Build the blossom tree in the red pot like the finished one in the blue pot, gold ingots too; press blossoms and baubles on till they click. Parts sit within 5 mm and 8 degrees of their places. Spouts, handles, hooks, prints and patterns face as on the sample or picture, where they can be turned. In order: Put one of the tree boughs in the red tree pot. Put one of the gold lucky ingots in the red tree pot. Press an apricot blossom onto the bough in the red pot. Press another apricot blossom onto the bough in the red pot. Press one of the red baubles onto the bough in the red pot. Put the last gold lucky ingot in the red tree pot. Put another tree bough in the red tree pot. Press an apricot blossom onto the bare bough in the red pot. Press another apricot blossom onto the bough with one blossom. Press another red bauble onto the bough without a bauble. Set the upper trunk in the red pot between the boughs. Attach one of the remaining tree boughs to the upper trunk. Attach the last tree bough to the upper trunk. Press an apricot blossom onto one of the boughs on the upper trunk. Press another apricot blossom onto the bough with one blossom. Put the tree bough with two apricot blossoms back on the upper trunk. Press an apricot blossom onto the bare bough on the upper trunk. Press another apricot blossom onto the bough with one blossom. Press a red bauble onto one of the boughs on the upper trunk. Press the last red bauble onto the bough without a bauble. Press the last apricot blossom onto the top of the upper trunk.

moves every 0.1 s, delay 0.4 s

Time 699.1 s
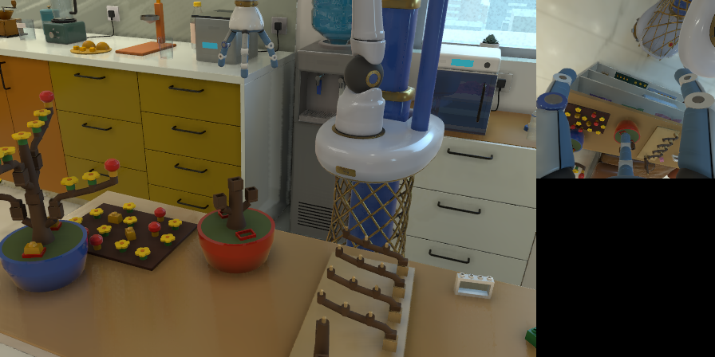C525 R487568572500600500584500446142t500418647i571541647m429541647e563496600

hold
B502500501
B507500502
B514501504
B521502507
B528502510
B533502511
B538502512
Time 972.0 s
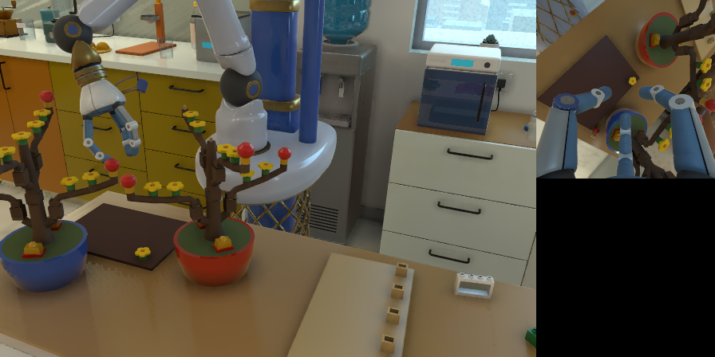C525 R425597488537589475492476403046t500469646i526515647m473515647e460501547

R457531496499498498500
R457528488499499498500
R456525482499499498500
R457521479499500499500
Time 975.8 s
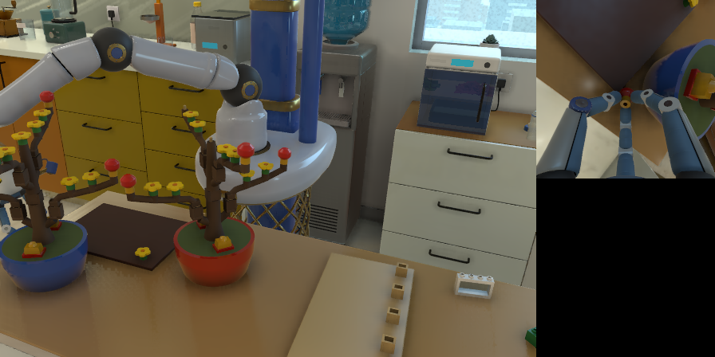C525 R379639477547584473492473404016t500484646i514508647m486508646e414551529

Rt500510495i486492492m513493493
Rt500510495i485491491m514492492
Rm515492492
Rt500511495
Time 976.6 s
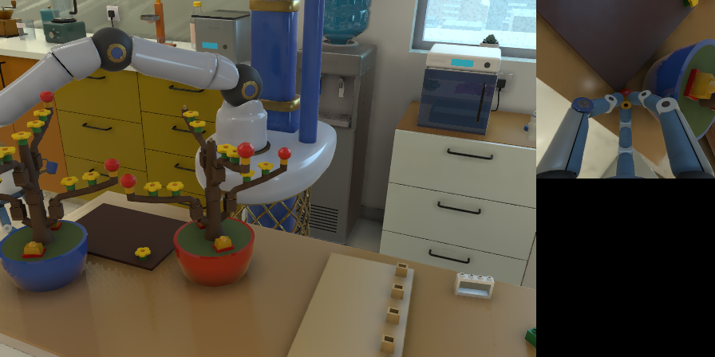C525 R379639477547584473492473404009t500488645i512507645m489506645e414551529

R505488512498501497500t500509495i487493492m512493493
R511485519496502494500m512494493
R520485523494503492500t500508496i487493493
R528487525492504489500t500509495
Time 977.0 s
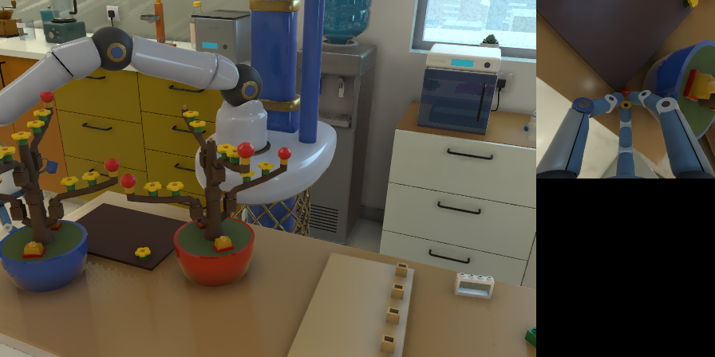C525 R379639477547584473492473404009t500488646i512506646m489506645e414550530

R533492525490505487500t500511494i484492491m515492491
R535496524490505486500t500512493i482490489m516491490e500487523
R536499521490505486500t500513493i481490488m517490489
R536503518490505486500
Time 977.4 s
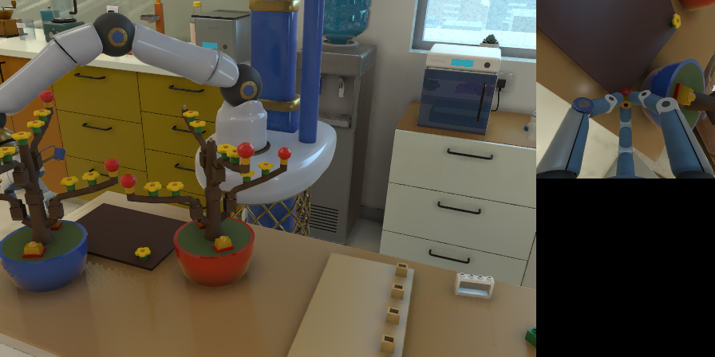C525 R384633484552578467487469406010t500488645i512506646m489506645e415542536

R533506515491504487500m518490489
R529508511492504488500
R522509507493503491500
R516509504495502493500t500510495i484491490m515492491
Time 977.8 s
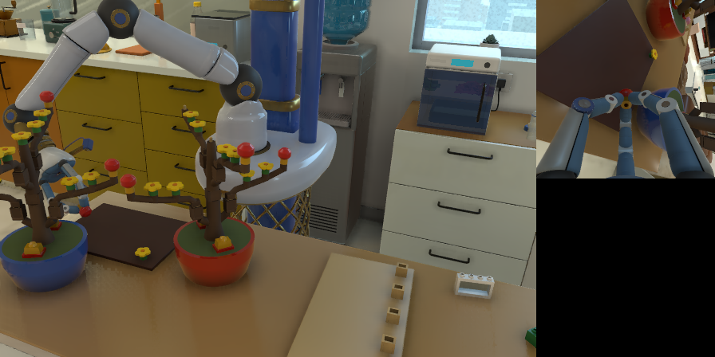C525 R399630494562561452473459413009t500488645i512507646m489506645e415535547

R510507501497502495500t500508496i487493492m512494493
R505505499498501497500i487493493
R502503499
hold
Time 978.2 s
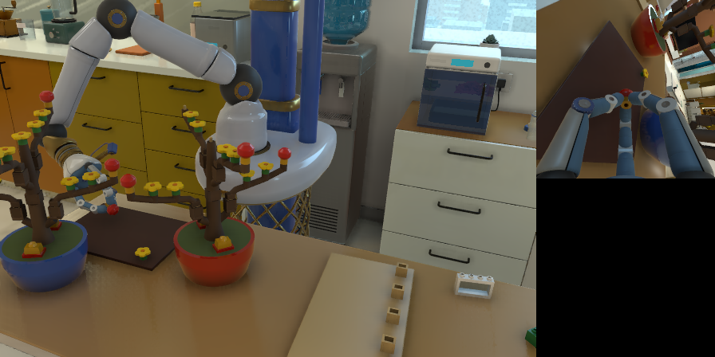C525 R412633499568544441460455420009t500488645i511507646m489506645e412538554

hold
hold
hold
R500502500501500501500
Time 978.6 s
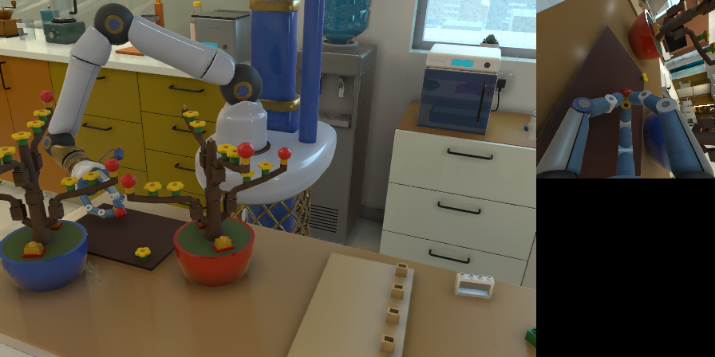C525 R415635499569538438456454423010t500488645i512507646m489506645e410541555

R500504500502500502500
R500506500503500503500
R500506500503500503500
R501505500502500502500
R501503500502500502500
R500502500
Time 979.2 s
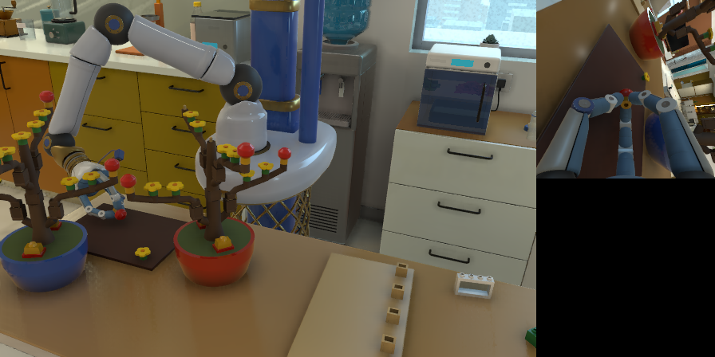C525 R415636499568540439457455422010t500488645i512507646m489507645e410541555

hold
hold
hold
R500500500502500502500t500506497i490495494m509496495
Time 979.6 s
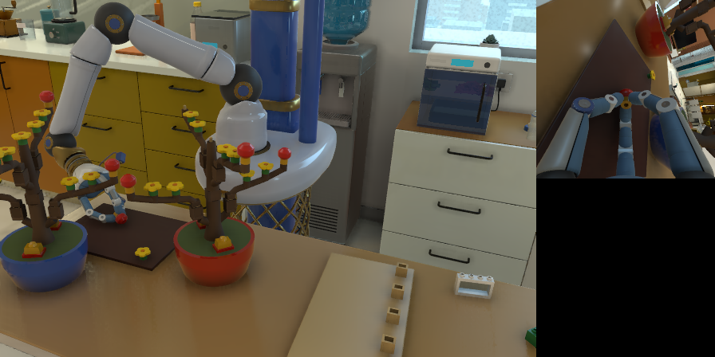C525 R415639499567545440459456420010t500488645i512507646m489507645e411540554

R500500501504500504500t500502499i497498498m503499498
R500500501505500506500t500499500i501500500m499500500
R499500501505500506500t500499500i501500500m499500500
R499501501505500505500t500499500m499500500
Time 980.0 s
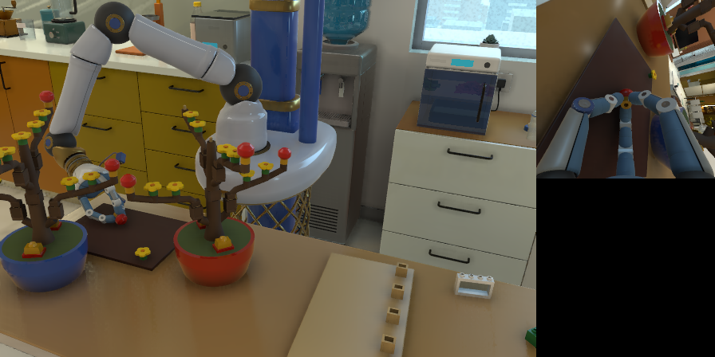C525 R415639499567545441459456420010t500488645i512507646m489507645e411540553

R499501500505500505500
Ri498499499
Ri496498499
R500501500i495498498
